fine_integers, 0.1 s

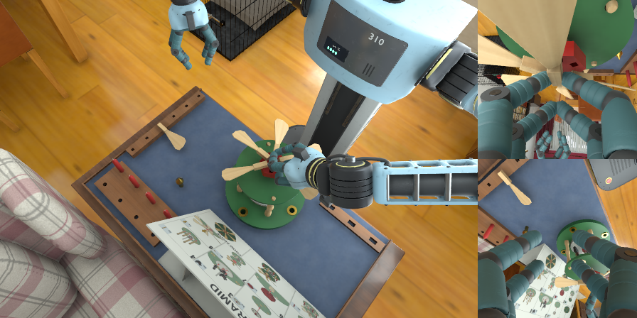R 381 -270 300, 15 28 -95, -85 52 2, 30, tips 18 -23 131, 19 23 131, -19 23 131, -19 -23 131. L 426 40 241, -13 -65 -75, 99 -13 -6, 5, tips 19 10 130, 19 -12 130, -19 -5 130, -19 4 130. Base. Camera 727 169 884, -34 -28 -90, -68 73 3
38101,-26999,30024,-13913,25020,2564,3019,1839,-2333,13095,1857,2305,13092,-1857,2343,13127,-1857,-2310,13131,42564,3953,24091,19363,17338,-7918,543,1852,995,12955,1857,-1169,12999,-1857,-546,12995,-1857,405,13039,0,0,0

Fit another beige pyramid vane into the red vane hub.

38114,-27020,30016,-13913,25019,2562,3034,1836,-2307,13081,1857,2296,13074,-1857,2394,13109,-1857,-2356,13124,42537,3892,23442,19370,17333,-7891,0,1854,-1234,11684,1857,2124,10903,-1857,2625,10627,-1857,-2889,10463,1,-7,1
